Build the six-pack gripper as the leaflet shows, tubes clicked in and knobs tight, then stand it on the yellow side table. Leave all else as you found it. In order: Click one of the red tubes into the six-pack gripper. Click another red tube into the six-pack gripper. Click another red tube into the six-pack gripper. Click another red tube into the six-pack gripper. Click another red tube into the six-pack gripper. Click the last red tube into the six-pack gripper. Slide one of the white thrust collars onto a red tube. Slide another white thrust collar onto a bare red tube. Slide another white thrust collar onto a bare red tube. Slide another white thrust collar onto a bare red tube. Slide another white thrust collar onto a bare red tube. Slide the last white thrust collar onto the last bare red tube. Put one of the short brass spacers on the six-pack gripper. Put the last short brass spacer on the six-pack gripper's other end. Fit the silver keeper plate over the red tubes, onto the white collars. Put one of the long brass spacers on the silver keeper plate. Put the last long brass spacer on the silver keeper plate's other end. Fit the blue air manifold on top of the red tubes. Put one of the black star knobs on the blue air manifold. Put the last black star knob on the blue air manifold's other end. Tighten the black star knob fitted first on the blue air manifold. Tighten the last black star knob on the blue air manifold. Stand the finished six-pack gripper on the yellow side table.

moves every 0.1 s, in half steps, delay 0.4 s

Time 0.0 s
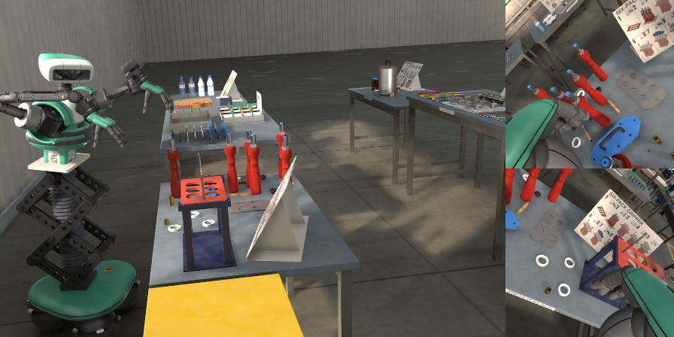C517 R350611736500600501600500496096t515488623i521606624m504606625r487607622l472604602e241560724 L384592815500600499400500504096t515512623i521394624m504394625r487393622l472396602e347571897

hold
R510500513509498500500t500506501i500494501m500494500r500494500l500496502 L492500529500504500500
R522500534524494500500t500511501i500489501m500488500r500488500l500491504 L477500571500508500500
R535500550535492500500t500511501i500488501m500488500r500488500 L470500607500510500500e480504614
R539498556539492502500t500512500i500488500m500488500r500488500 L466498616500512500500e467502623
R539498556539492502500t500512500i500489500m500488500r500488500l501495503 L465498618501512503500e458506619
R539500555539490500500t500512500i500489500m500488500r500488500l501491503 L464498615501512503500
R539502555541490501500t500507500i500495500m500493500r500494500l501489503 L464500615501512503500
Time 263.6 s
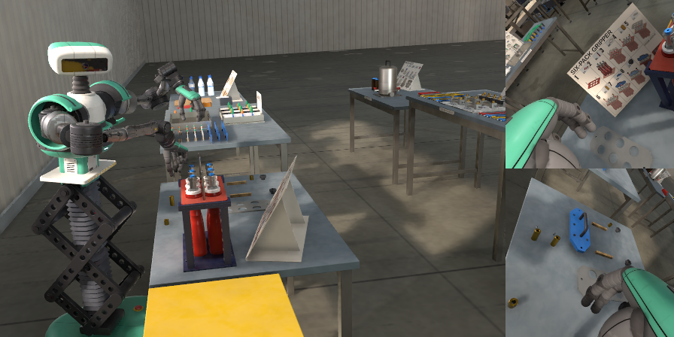C517 R411642724500600500528500596039t515520624i524573625m506574625r490540566l478539560e368583627 L427594772500600500408500540058t515490624i523417626m507417625r490459566l478461559e377583854

R460594546500484500500
R470588533
R484574517501494498500
R493546506
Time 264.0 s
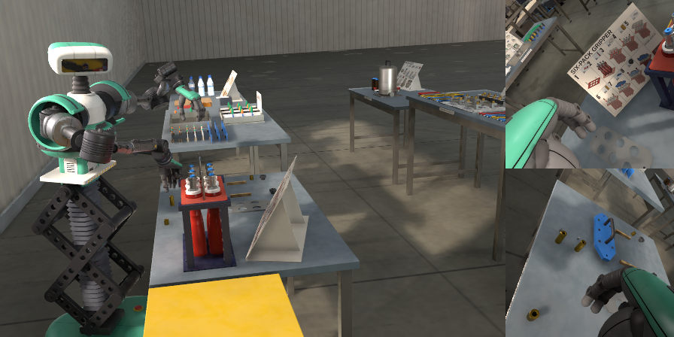C517 R403658733500600500519500598039t515520624i524573625m506574625r490540566l478539560e372589632 L427594772500600500408500540058t515490624i523417626m507417625r490459566l478461559e377583854

hold
hold
hold
hold
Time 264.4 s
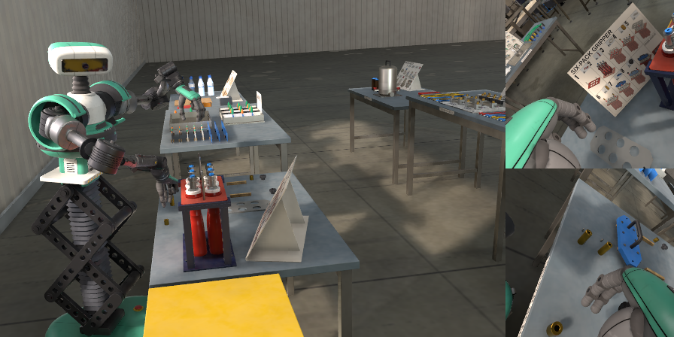C517 R397677740500600500511500599039t515520624i524573625m506574625r490540566l478539560e375600639 L427594773500600500408500540058t515490624i523417626m507417625r490459566l478461559e377583854

hold
R502498501
hold
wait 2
R495542502e501516512
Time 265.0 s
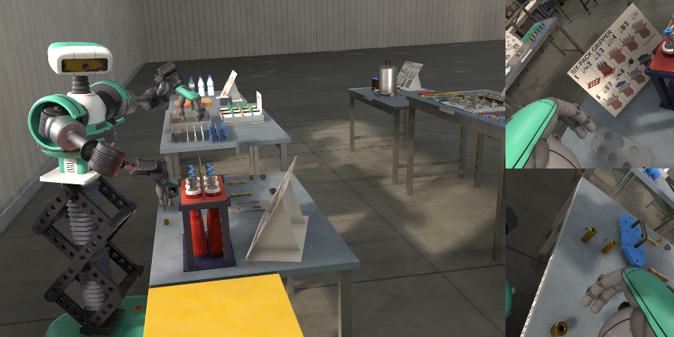C517 R397678740500600500511500599039t515520624i524573625m506574625r490540566l478539560e375600639 L427594772500600500408500540058t515490624i523417626m507417625r490459566l478461559e377583854

R490582502e499536522
R490590502
R497564501
R500534500500500500500
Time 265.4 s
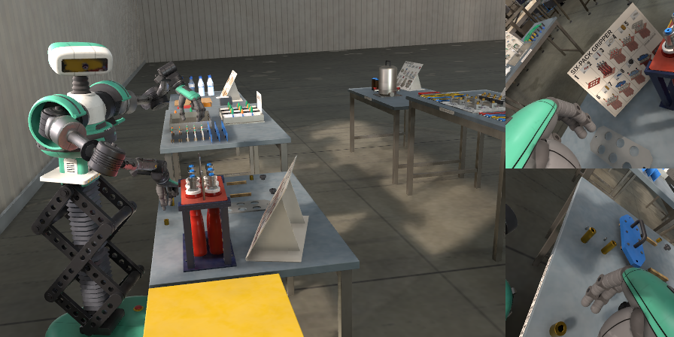C517 R397680741501600500511500599039t515520624i524573625m506574625r490540566l478539560e376601640 L427594772500600500408500540058t515490624i523417626m507417625r490459566l478461559e377583854

hold
hold
hold
Rt500505500i500495500m500495500
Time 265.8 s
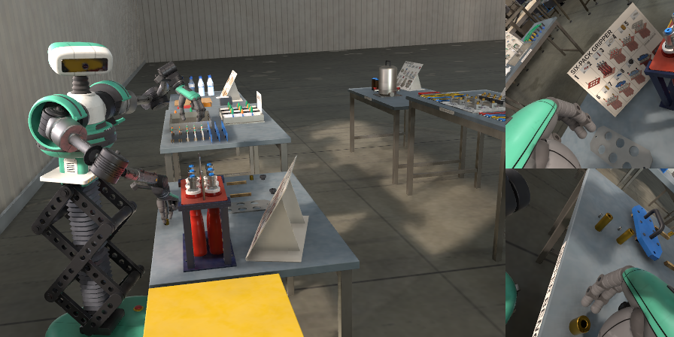C517 R396694741500600500511500599039t515520624i524573625m506574625r490540566l478539560e375608644 L427594772500600500408500540058t515490624i523417626m507417625r490459566l478461559e377583854

hold
R500498500i500495500m500495500
Rt500504500i500495500m500495500
Rt500503500i500495500m500495500
Rt500503500i500495500m500495500
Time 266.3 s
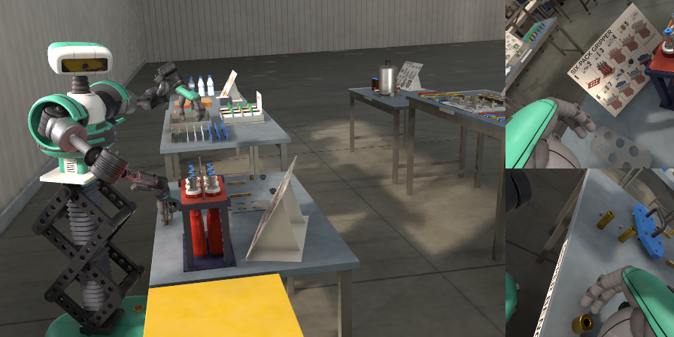C517 R396694741500600500511500599032t515524624i524570625m506570625r490540566l478539560e375608644 L427594772500600500408500540058t515490624i523417626m507417625r490459566l478461559e377583854

Rt500504500i500495500m500495500
Rt500504500i500495500m500495500
Rt500504500i500495500m500495500
Rt500504500i500494500m500495500
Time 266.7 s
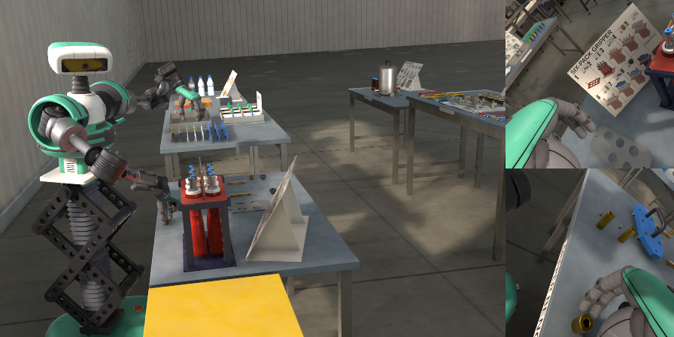C517 R396694741500600500511500599023t515527624i524565625m506565625r490540566l478539560e375608644 L427594772500600500408500540058t515490624i523417626m507417625r490459566l478461559e377583854

Rt500499500i500499500m500495500
Rt500501499i500498499m500499499
Rt500507498i499496498m500498498r500501499l500500499
Rt501513497i499494498m500497498r500500497l501500497
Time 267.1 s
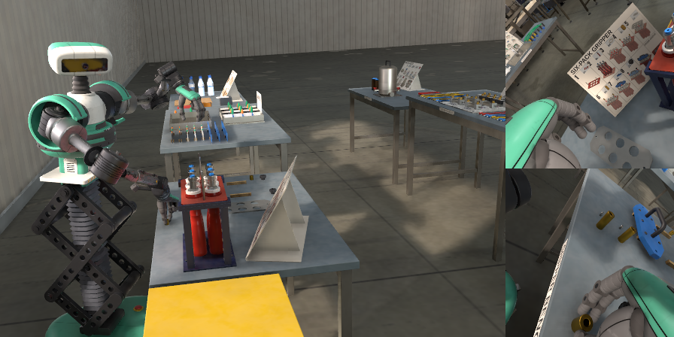C517 R396694741500600500511500599014t515530625i524560626m506559626r490540566l478539560e375608644 L427594772500600500408500540058t515490624i523417626m507417625r490459566l478461559e377583854

R498498499t501511498i499496499m500497499
R498494499t501510497i499495498m500496498r500500497l501501497
R500480500i499494498r500500497l501501497
R500458500m500495498r500500497
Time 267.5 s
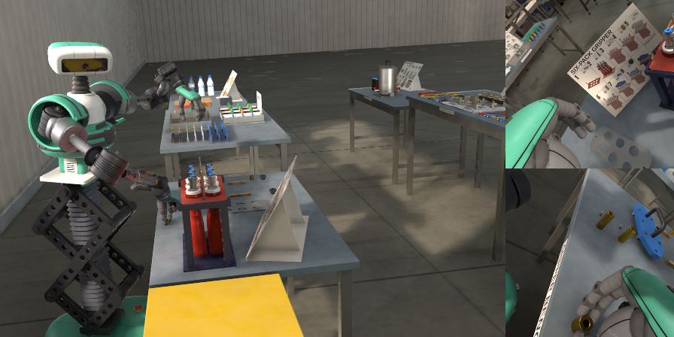C517 R396694741500600500511500599012t515531624i524558625m506558625r490540565l478539559e375608644 L427594772500600500408500540058t515490624i523417626m507417625r490459566l478461559e377583854

R502434486500504500500r500500497l500500498
R506414461500510500500r500500497l500500498
R509404440500516500500
R510400432500518500500t501512497i498493498m499495497r500501497l500501498e460436432
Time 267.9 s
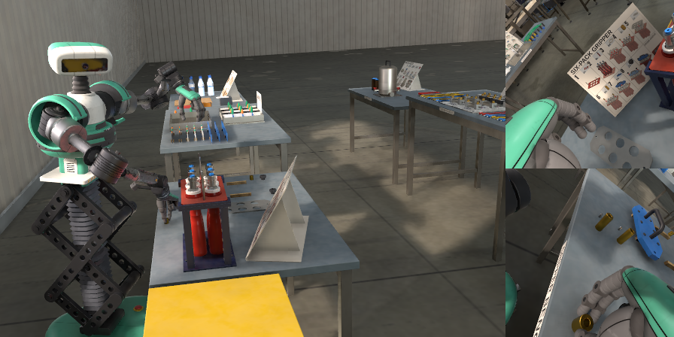C517 R396690741500600500511500599012t515532624i524558625m506558625r490540561l479540555e375606642 L427594772500600500408500540058t515490624i523417626m507417625r490459566l478461559e377583854

R511402431500518500500t502513496m499494497l500501498
R511402431499518502500t502514496
R511402431499518502500i498492497r499501499l500501499
R511400431499516502500
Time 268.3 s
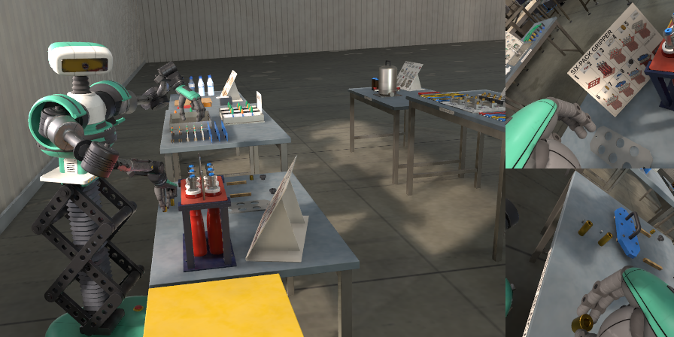C517 R397672731501600500520500598012t515532624i524558625m506558625r490540558l479540553e369596631 L427594772500600500408500540058t515490624i523417626m507417625r490459566l478461559e377583854

R511402431500516500500r499501499
R511402431499518502500
R512402429499518502500
R512402429499518502500t501513496r500502499
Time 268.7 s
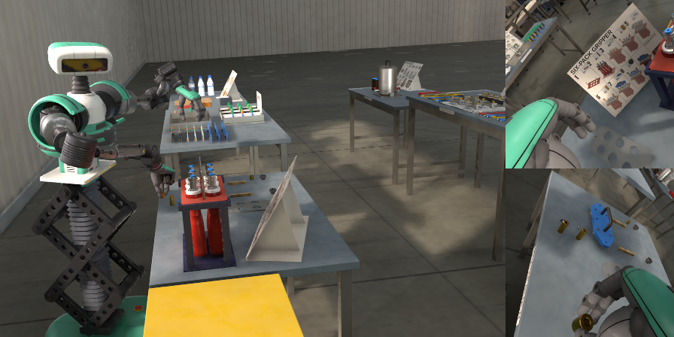C517 R400653717501600500532500595011t515532624i524558626m506557625r490541557l478541551e357585619 L427594772500600500408500540058t515490624i523417626m507417625r490459566l478461559e377583854

R514404428500518500500
R520408424501520503500
R534418419501522503500
R549434414499526502500
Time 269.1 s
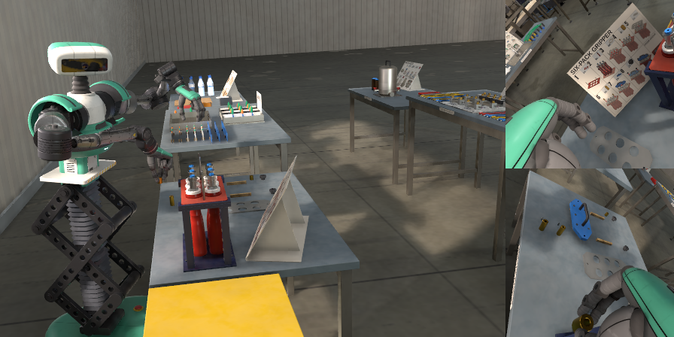C517 R402633703501600500543500590011t515532624i524558625m506557625r490542556l478542551e343578613 L427594772500600500408500540058t515490624i523417626m507417625r490459566l478461559e377583854

R565450413500530500500e486482496
R577462414500532500500e502484501
R583470416500532500500
R584474419499532502500
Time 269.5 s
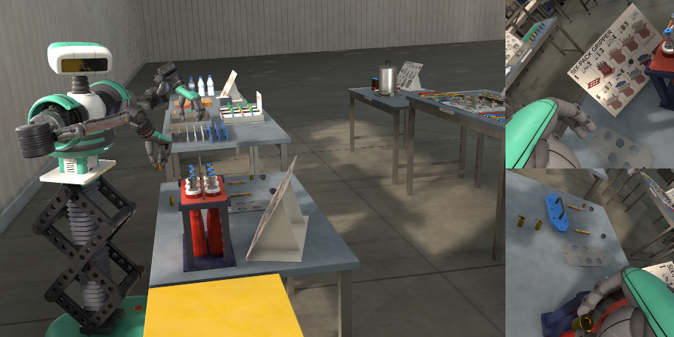C517 R407619689500600501554499584011t515532624i524558625m506557625r490543556l478542551e334576611 L427594772500600500408500540058t515490624i523417626m507417625r490459566l478461559e377583854

R585474417498532499500
R586474418498532499500
R586474418498534499500
R586474420498534499500
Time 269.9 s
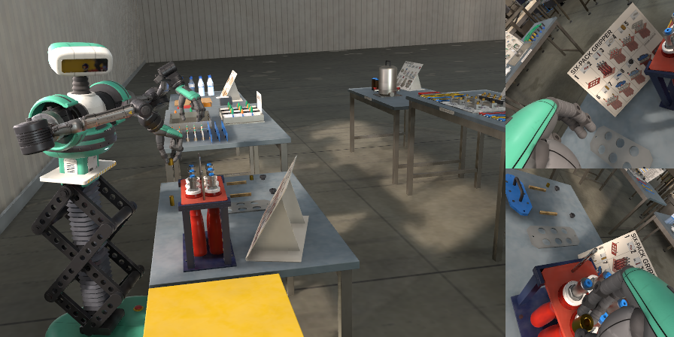C517 R422611672500600501571500570011t515532624i524558625m506557625r490543556l478542551e334573611 L427594772500600500408500540058t515490624i523417626m507417625r490459566l478461559e377584854

R575488428499530497500
R556512446499522497500
R534524467498514499500
R515516485
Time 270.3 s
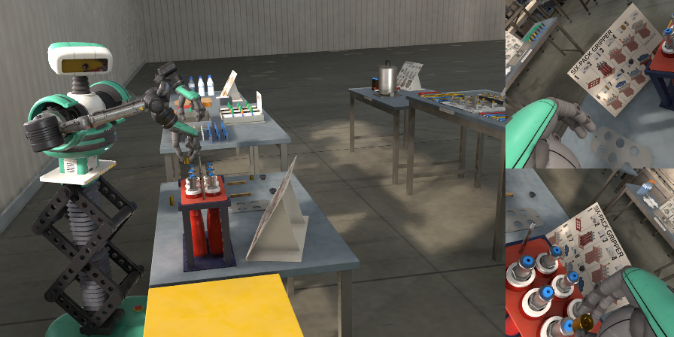C517 R441606654499600500587501550011t515532624i524558625m506557625r490543556l478542551e343571613 L427594772500600500408500540058t515490624i523417626m507417625r490459566l478461559e377584854

R503504497
hold
hold
R504508502
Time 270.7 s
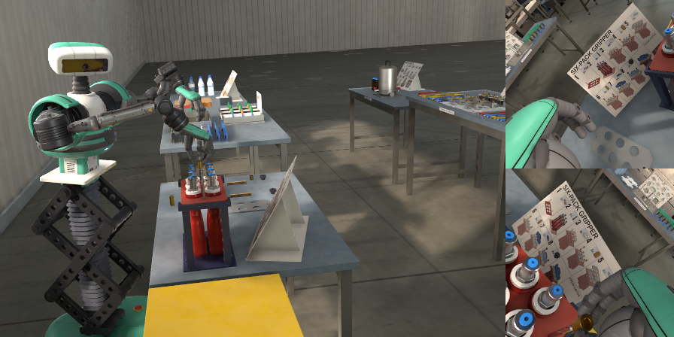C517 R449608646499600500591501540011t515532624i524558625m506557625r490543556l478542551e347572614 L427594772500600500408500540058t515490624i523417626m507417625r490459566l478461559e377584854

R505516502
R505520502e502498501
R502516501
R500510500
